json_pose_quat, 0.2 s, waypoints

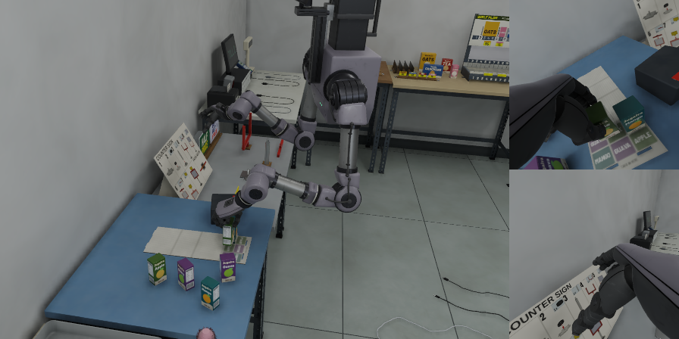R 519 -283 1100, 70 -10 -71, 10 -97 23, 96, tips 15 -12 123, 26 105 124, 5 106 125, -16 106 122, -40 102 103. L 431 269 937, -5 -17 -98, -97 25 1, 29, tips 15 -25 125, 22 -69 125, 5 -69 125, -12 -43 56, -28 -40 51. Base. Camera 494 1604 1865, -10 -88 -47, -100 9 3
{"right": {"position": [0.519, -0.283, 1.100], "rotation": [0.089, 0.921, 0.088, 0.370], "gripper": 0.096, "thumb": [0.015, -0.012, 0.123], "index": [0.026, 0.105, 0.124], "middle": [0.005, 0.106, 0.125], "ring": [-0.016, 0.106, 0.122], "little": [-0.040, 0.102, 0.103]}, "left": {"position": [0.431, 0.269, 0.937], "rotation": [0.071, 0.612, -0.786, 0.050], "gripper": 0.029, "thumb": [0.015, -0.025, 0.125], "index": [0.022, -0.069, 0.125], "middle": [0.005, -0.069, 0.125], "ring": [-0.012, -0.043, 0.056], "little": [-0.028, -0.040, 0.051]}, "base": [0.000, 0.000, 0.000]}

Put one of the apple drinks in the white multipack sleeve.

{"right": {"position": [0.520, -0.283, 1.100]}, "left": {"position": [0.430, 0.266, 0.914], "rotation": [0.069, 0.612, -0.786, 0.050], "gripper": 0.014, "thumb": [0.017, -0.036, 0.122], "index": [0.022, -0.063, 0.124], "middle": [0.005, -0.065, 0.123], "little": [-0.028, -0.041, 0.051]}}
